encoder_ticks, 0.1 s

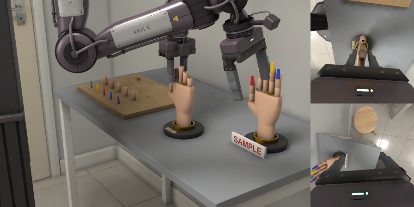R joints -3 2 17 114 13 -97 30, 449 -367 1024, 23 -8 -97, -85 -51 -16, 110. L joints 73 21 -107 87 -66 -14 80, 428 65 927, 0 0 -100, 97 25 0, 35. Torso joints 915. Base. Camera -64 -1261 1346, 28 90 -34, 95 -31 -2
2016,2065,2241,3341,2200,942,2392,110,2882,2284,826,3038,1298,1884,2961,35,915,0,0,2048

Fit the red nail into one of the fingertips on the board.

2016,2065,2241,3341,2200,942,2392,110,2888,2288,830,3047,1290,1886,2966,35,916,0,0,2048
